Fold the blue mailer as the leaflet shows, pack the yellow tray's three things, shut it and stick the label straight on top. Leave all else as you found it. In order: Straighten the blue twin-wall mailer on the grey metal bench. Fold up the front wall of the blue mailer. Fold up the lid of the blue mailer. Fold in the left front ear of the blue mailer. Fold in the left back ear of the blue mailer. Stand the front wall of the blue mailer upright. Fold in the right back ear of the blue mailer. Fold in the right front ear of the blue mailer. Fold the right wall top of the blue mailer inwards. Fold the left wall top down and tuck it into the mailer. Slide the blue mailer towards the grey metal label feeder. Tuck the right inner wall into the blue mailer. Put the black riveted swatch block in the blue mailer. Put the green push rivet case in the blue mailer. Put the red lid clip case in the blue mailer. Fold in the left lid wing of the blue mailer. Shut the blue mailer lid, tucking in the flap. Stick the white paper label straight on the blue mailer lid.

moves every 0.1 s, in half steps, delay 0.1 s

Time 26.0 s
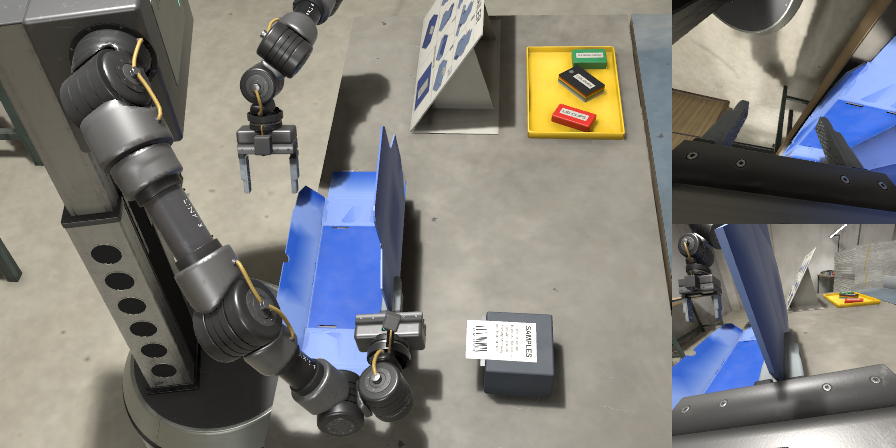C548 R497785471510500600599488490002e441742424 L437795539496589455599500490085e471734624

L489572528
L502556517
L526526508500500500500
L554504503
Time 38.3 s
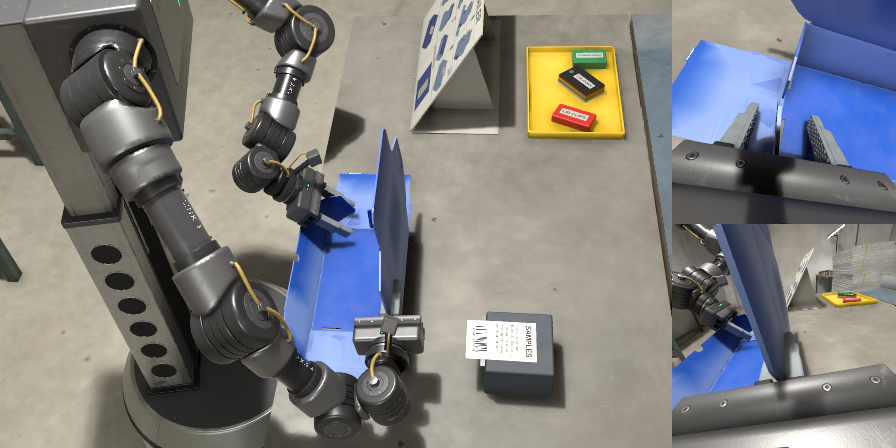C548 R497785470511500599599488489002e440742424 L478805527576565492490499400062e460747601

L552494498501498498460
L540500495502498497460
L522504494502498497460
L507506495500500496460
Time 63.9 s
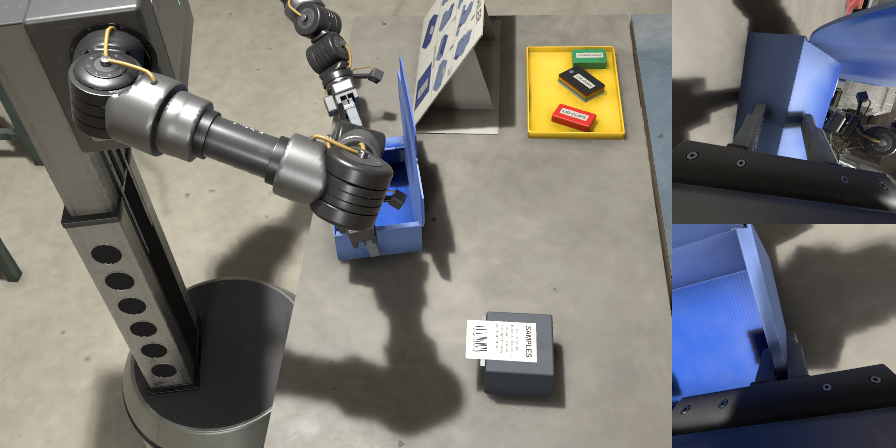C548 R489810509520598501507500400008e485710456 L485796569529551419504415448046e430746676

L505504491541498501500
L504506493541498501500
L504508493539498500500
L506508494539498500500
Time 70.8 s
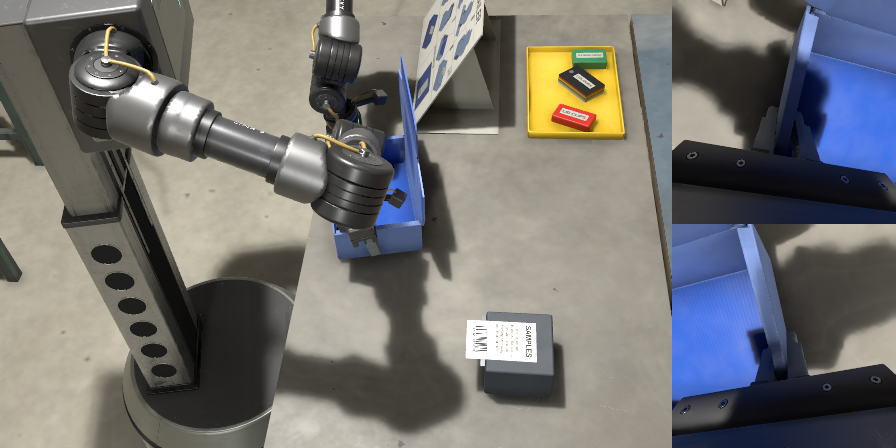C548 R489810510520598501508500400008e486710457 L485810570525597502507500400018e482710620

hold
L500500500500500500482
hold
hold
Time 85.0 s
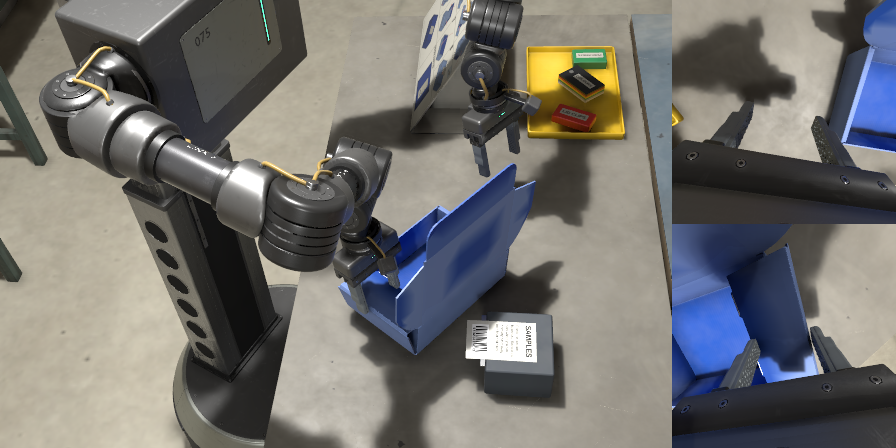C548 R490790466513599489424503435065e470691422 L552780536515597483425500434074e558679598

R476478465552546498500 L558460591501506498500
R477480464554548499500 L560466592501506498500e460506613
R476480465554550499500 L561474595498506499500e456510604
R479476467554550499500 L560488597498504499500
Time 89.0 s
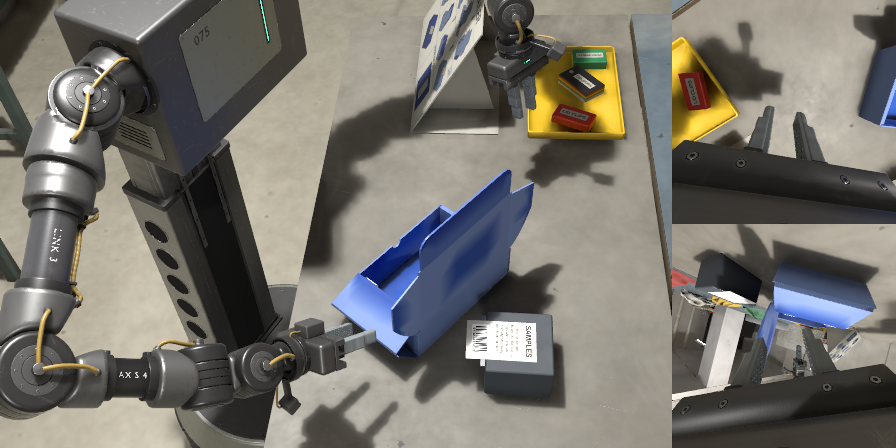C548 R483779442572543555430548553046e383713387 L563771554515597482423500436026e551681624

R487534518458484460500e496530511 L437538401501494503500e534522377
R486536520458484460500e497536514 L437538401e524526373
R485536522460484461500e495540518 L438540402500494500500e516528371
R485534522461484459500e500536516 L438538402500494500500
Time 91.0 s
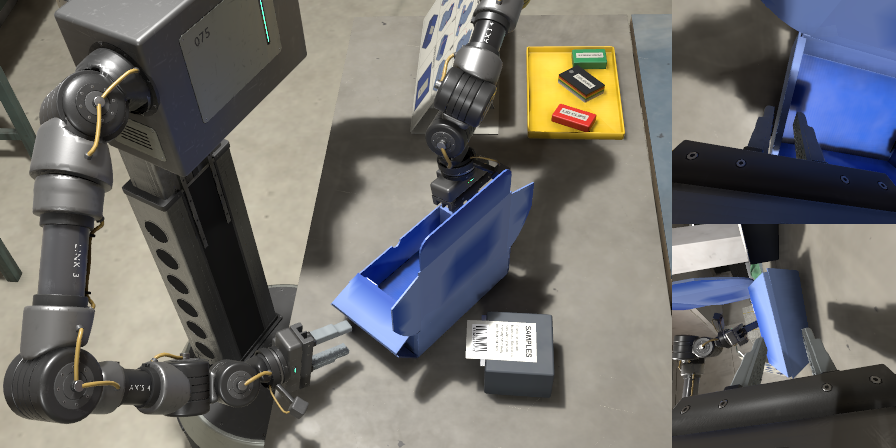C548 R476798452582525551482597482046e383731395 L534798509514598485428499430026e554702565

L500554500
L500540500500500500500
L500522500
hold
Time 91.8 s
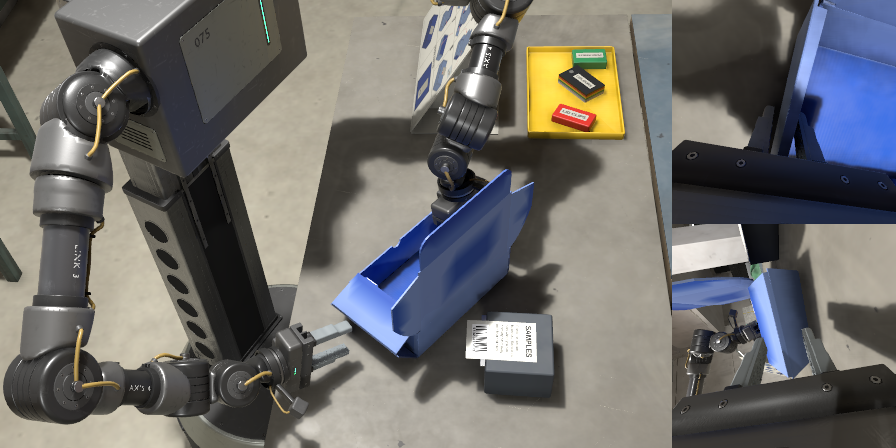C548 R476798452582525551482597482046e383731395 L534809509514598485428499430019e552710564

hold
R501500503
R510500510
R520500521
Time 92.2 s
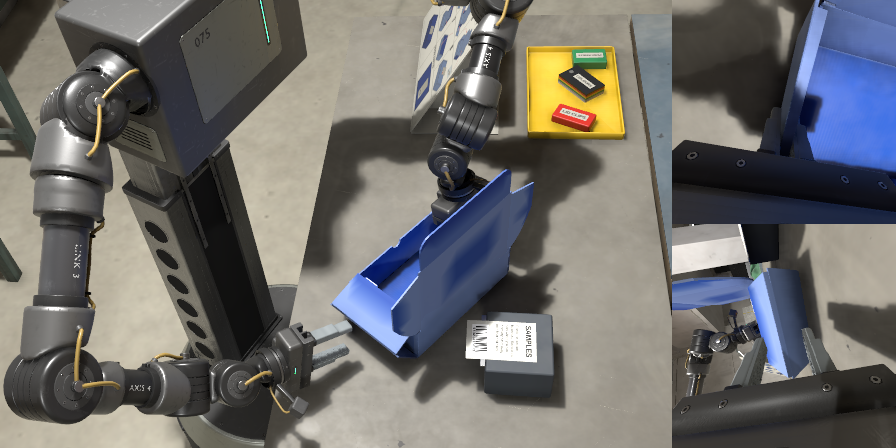C548 R476798452582525551482597482046e383731395 L534809509514598485428500430009e552710564

R535498536
R543498545e543518509
R547498547499498502500e548516509
R542498543497498505500
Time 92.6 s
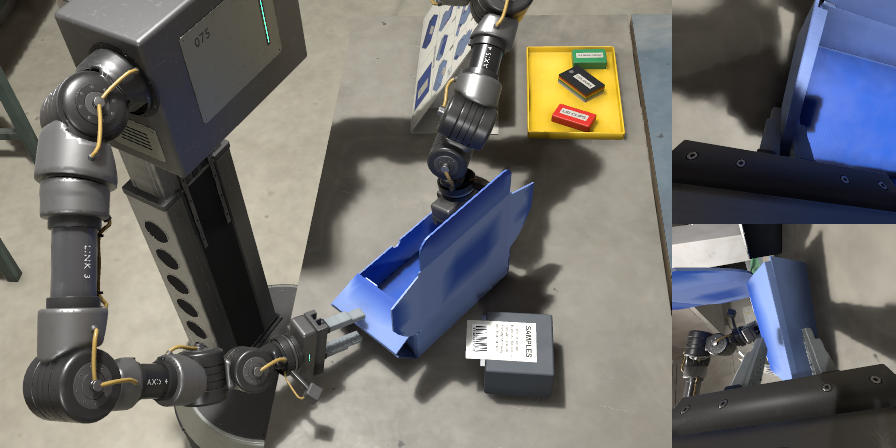C548 R483797459582525551482597482046e388735397 L534809509514598485428500430009e552709564

R537496535494500506500
R530496531492500509500
R523498520485502514500
R516498512478502522500 L498500499
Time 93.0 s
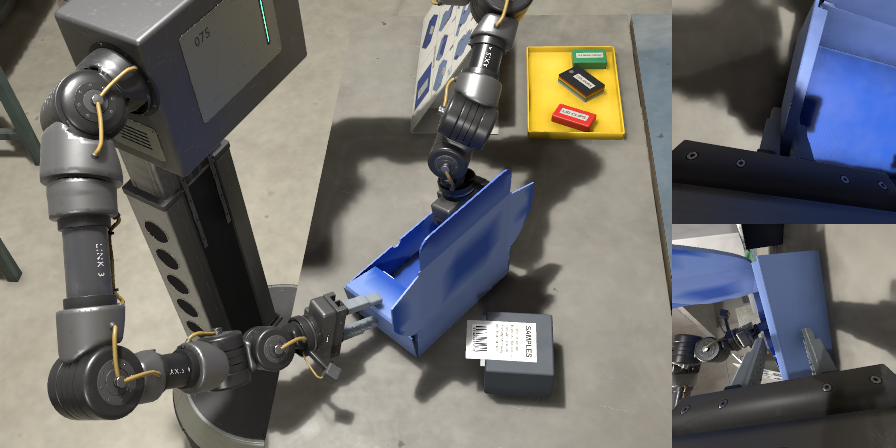C548 R489797466581531550477595478046e395736398 L534809509514598485428500430009e552709564

R510496506474504525500
R509496505473502526500
R507496504473502526500
R508496502472502525500
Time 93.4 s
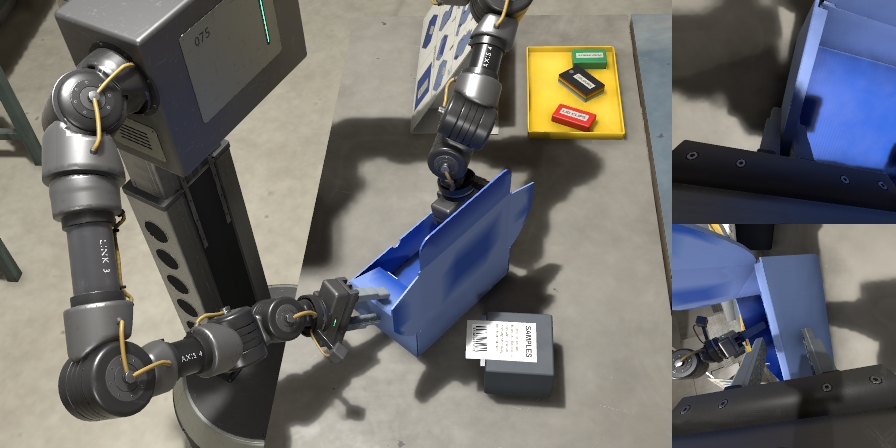C548 R491797467575552542462585463046e401732396 L534809509514598485428500430009e552709564

R508500502472504525500e567468495
R508504502472504525500
R508506502472502525500
R508506502471502527500
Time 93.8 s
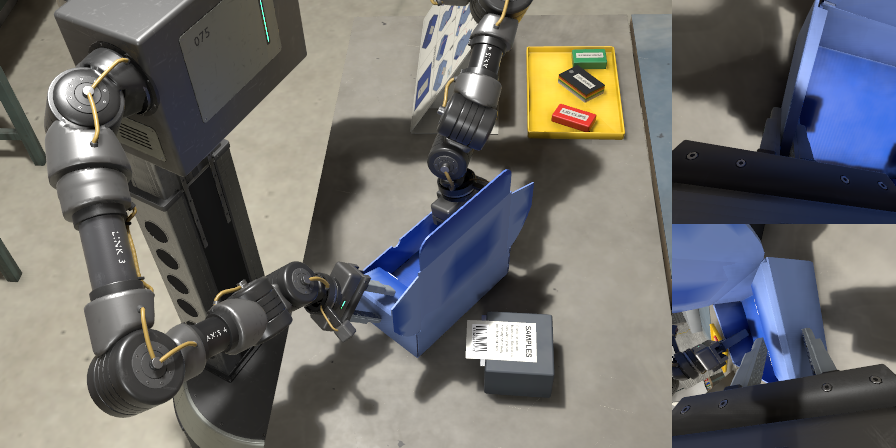C548 R493797467565570528448569449046e413726395 L534809509514598485429500430009e552709564

R505506503471502527500
R506506501472502525500
R506508501472502525500
R505510499472502525500
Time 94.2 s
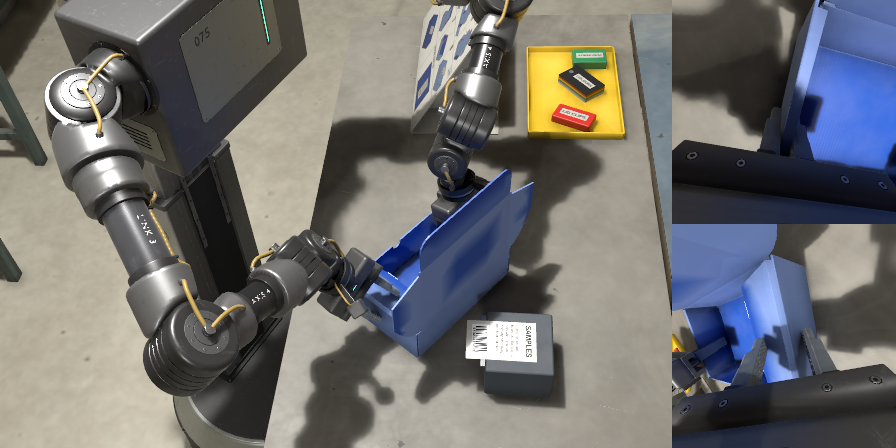C548 R493798467552584513438548439046e432719398 L534809509514598485429500430009e552709564

R505510499471502527500e629454576
R505512496469502526500
R505512496469502526500
R504514498469502526500
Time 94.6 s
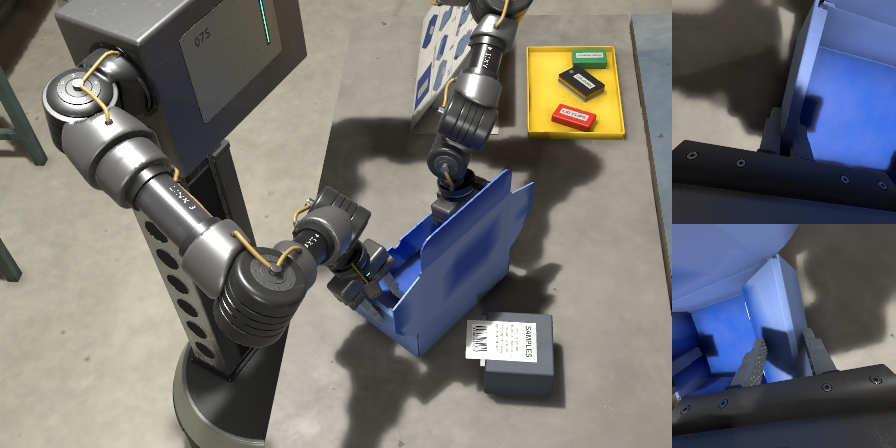C548 R494800467538593495431525432046e455711411 L534809509514598485429500430009e552710564

R504516498470502524500e580480594
R503520499472502525500e575474598
R501534498476502521500e558484588
R499544497483502518490e541496574
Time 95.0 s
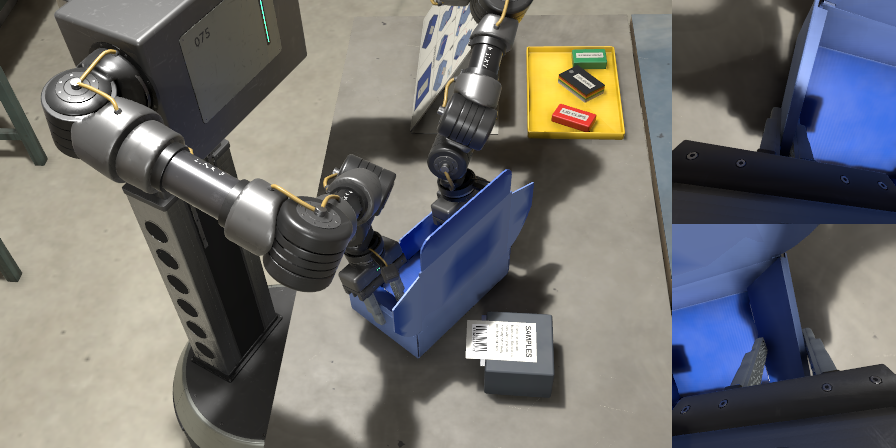C548 R495803467522595478429500430046e471706429 L534809509514598485429500430009e552710564

R494538494491502508490e518508540
R491522492499502502490e502506508
R491512492504502498490e492506486
R490510490504502498490
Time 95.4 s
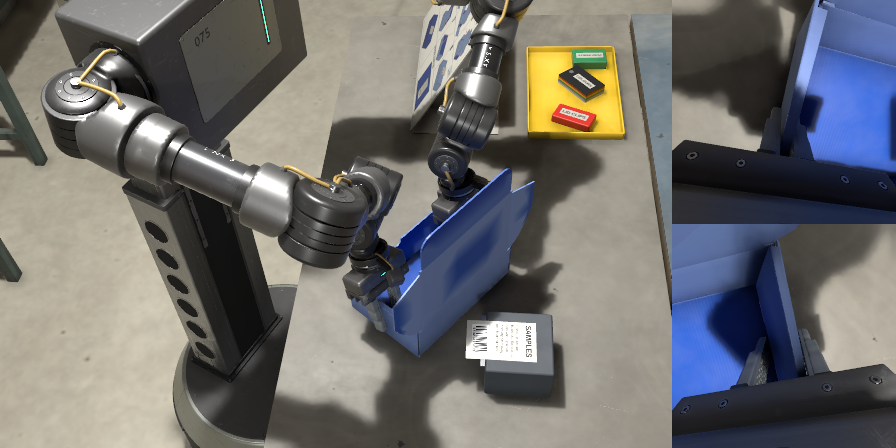C548 R494809466518594472429493430036e476706437 L534809509514598485429500430009e552709564

R490508490504500498490
R491506492505500496490
R492504493502500497490
hold
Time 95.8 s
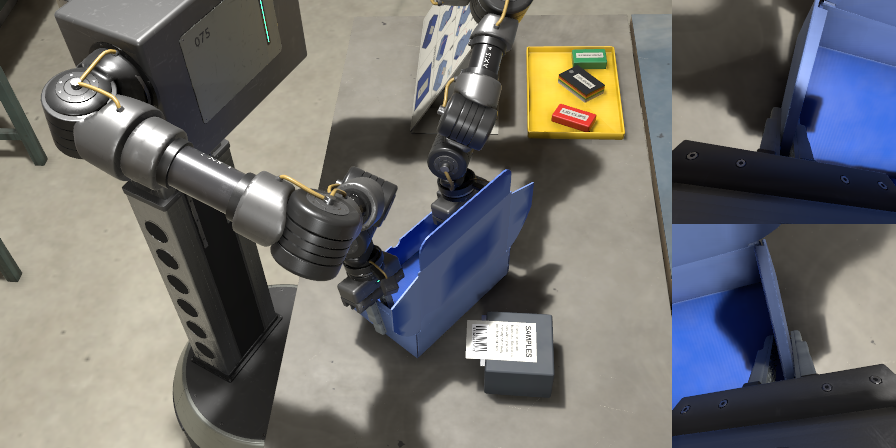C548 R492810464520595475428497430017e473707433 L534809509514598485428500430009e552709564

hold
R501500498497500501500
R504492493488500493500
R510484487478500485483
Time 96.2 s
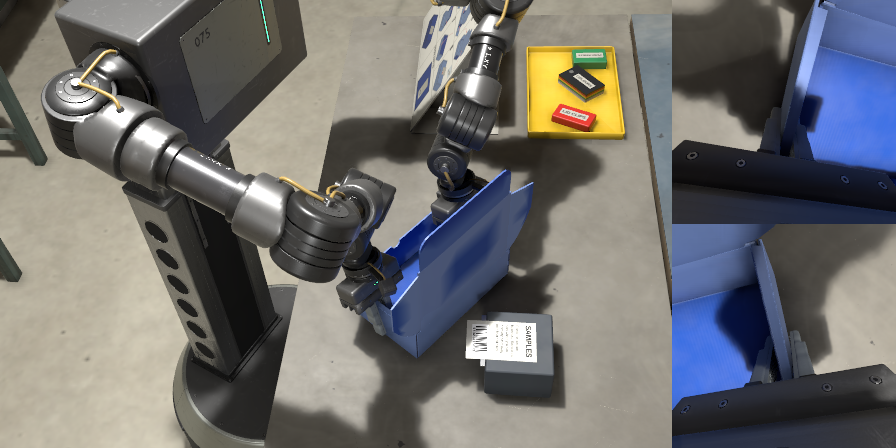C548 R492810464521594474428497431017e473707433 L534809509514598485428500430009e552710564

R511484488477498487500
R511490488479500493500
R511498485476500498500e524504558
R510500483476502498500e527502566
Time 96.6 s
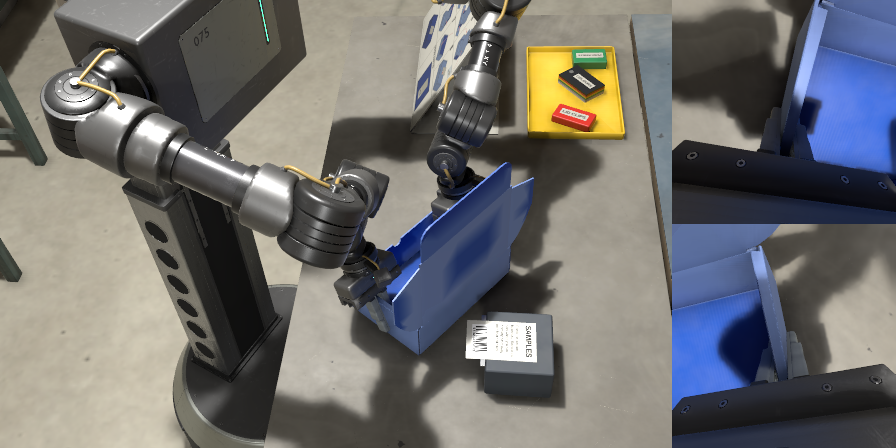C548 R494807462528590466429496430009e476707437 L534809509516597482429499430009e553710566

R509500484478502499500
R506502485479504500509
R505512487482504499500
R505520487483504497500
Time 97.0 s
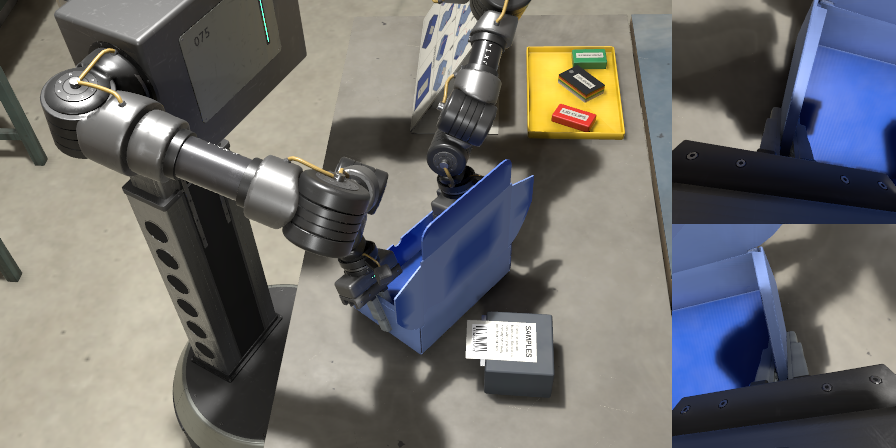C548 R494807462530589464430495429009e477705440 L534809509516597482429498429009e553710566

R503526490488504498500
R504524493491506495510
R504526493490506497500
R501526494489504498500
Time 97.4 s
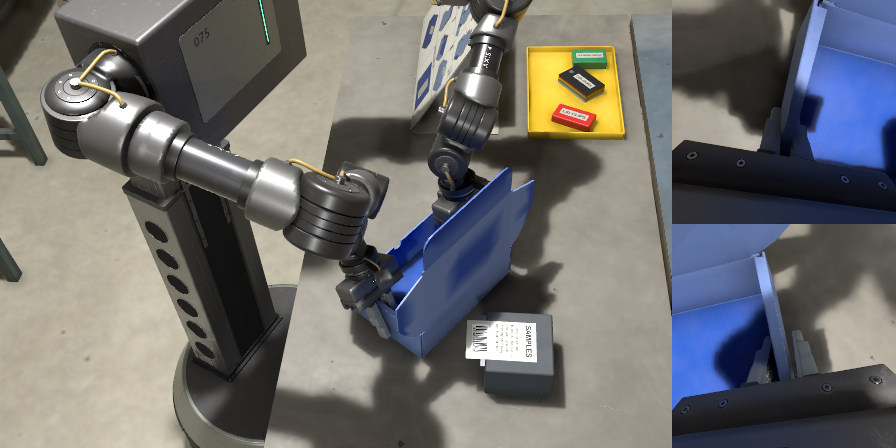C548 R495809461530588462430494429022e477707441 L534809509515598485430500429009e552709564

R501526494487504499500
R500528493484504500500
R500530493483504502500
R498534492482506503500
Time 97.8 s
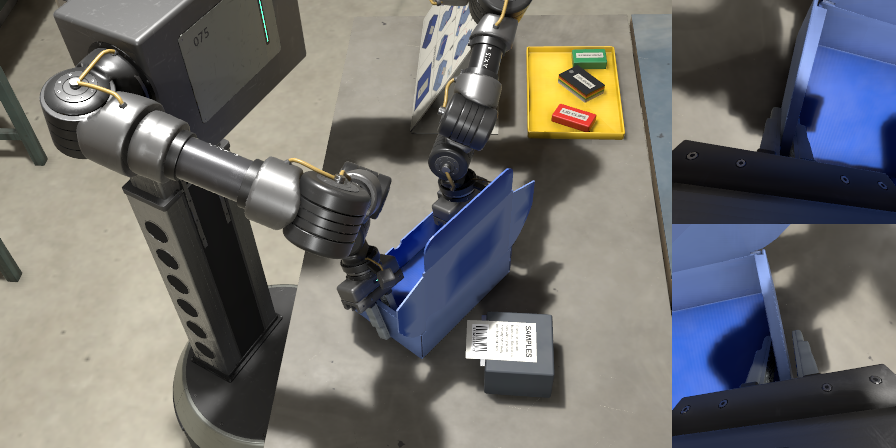C548 R494809461528588462431491428023e477708442 L534809509514598486430500429009e552709564

hold
R499532490483508497500
hold
hold
R501524491484510496477
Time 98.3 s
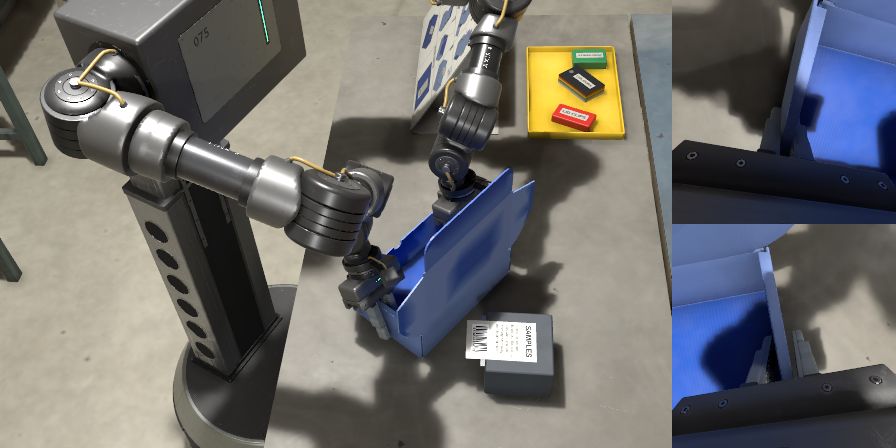C548 R494810461526588461432488428023e478708443 L534809509514598486430500429009e552709564

R499518490
hold
hold
hold
hold
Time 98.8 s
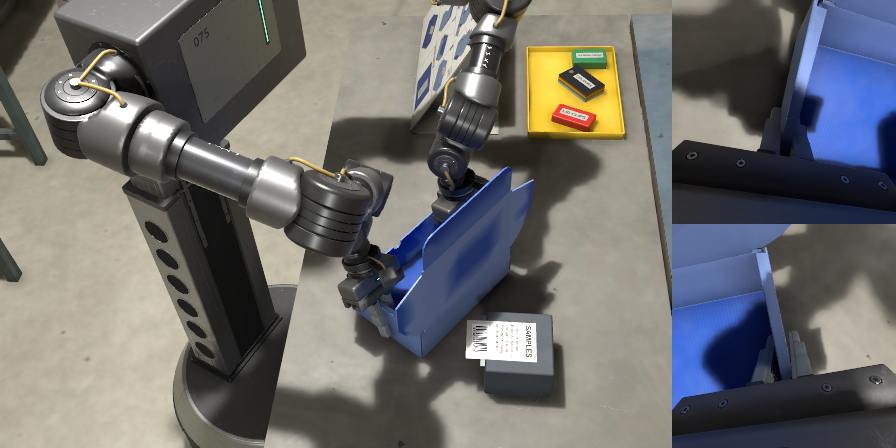C548 R494809461526588461430489429014e478708442 L534809509515598485430500429009e552710564

hold
R500526488481504501507
R500532488
R500536488
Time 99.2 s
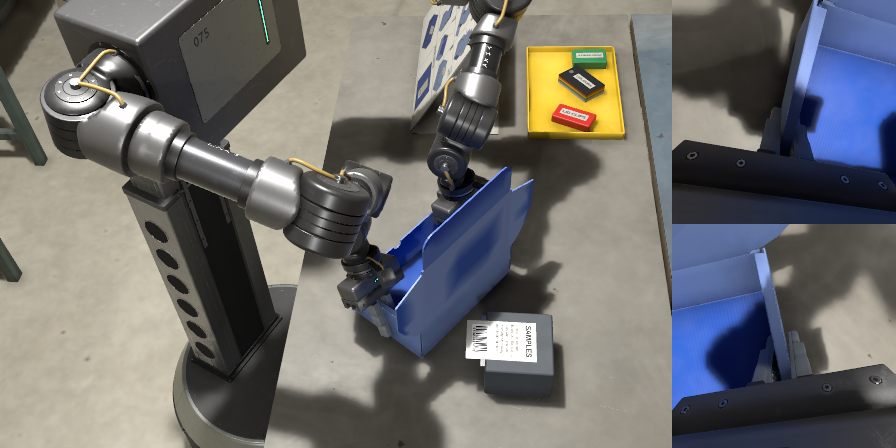C548 R494809461527589462430491429013e477708442 L534809509515598485429500429009e552709564

R502538489483504497507
hold
hold
hold
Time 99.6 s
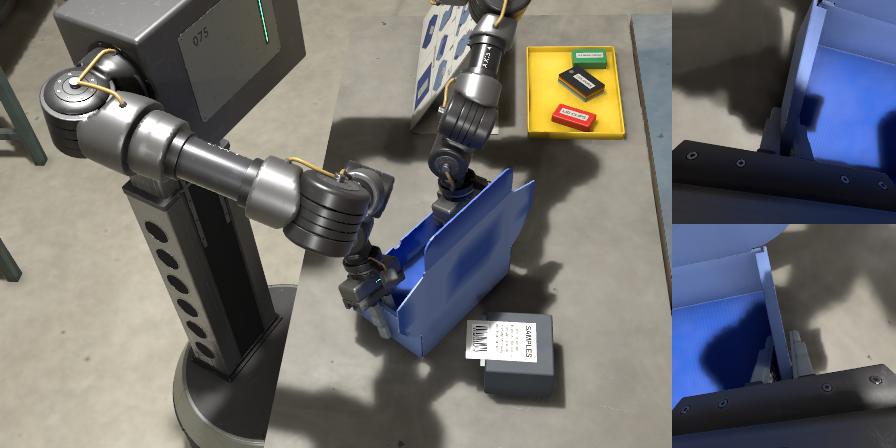C548 R494810461525589461431488429016e478708443 L534809509514598486430500429009e552710564

hold
hold
R500522493488506493513 L498500496498504499517
R499510497494506490500
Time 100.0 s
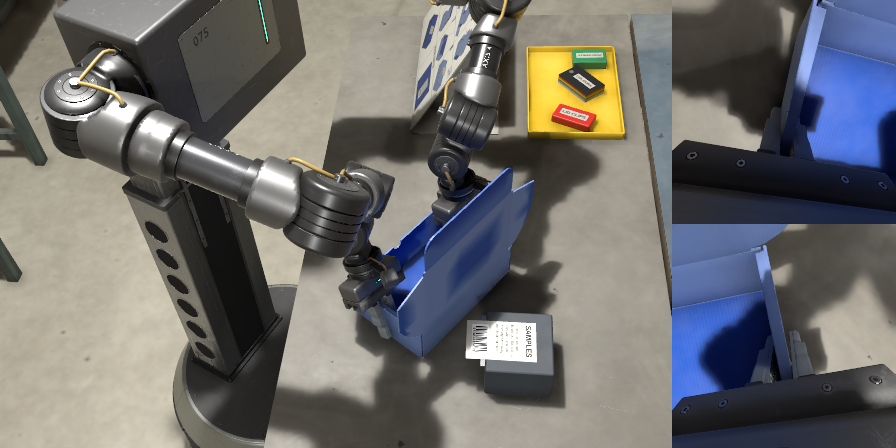C548 R494810461525589461431488429016e477708442 L534809509514598486430500429009e552710564

R498498499500506488500
R497486501503506490500 L499498497
R494470506506504497500 L500480500
R491454511511502504500 L500458500
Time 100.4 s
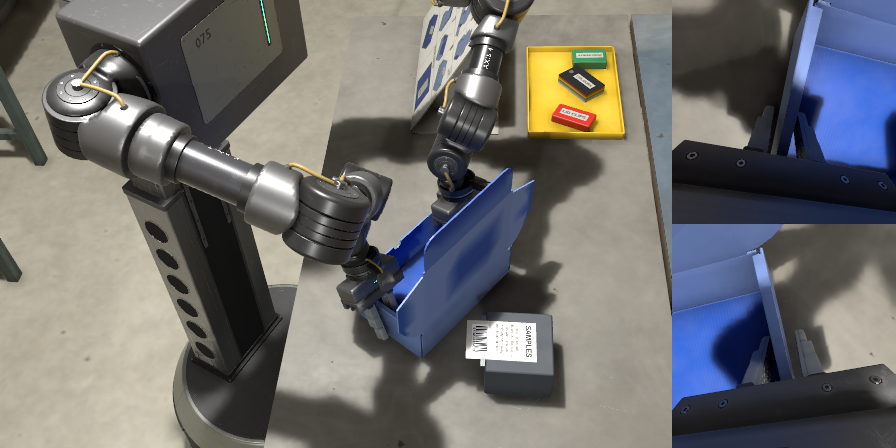C548 R494809461527590465429494430029e477707439 L534810509514598485429500430026e552710564

R487434515521500512500e491434456 L498430499
R483422518527502518500 L500414500
R484426516527502518500 L498420499
R487442515522500515500 L500438500
